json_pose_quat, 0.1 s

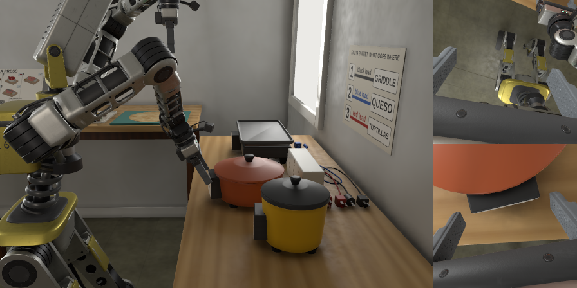R 436 57 91, 46 -1 -89, -2 -100 0, 103. L 344 210 467, 0 0 -100, 0 -100 0, 110. Base. Camera 340 -985 504, 12 95 -29, 99 -13 -1
{"right": {"position": [0.436, 0.057, 0.091], "rotation": [0.000, 0.971, -0.011, 0.239], "gripper": 0.103}, "left": {"position": [0.344, 0.210, 0.467], "rotation": [0.000, 1.000, 0.000, 0.002], "gripper": 0.110}, "base": [0.000, 0.000, 0.000]}

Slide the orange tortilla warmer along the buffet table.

{"right": {"position": [0.453, 0.055, 0.066], "rotation": [-0.001, 0.966, 0.003, 0.257]}, "left": {"position": [0.345, 0.210, 0.466]}}
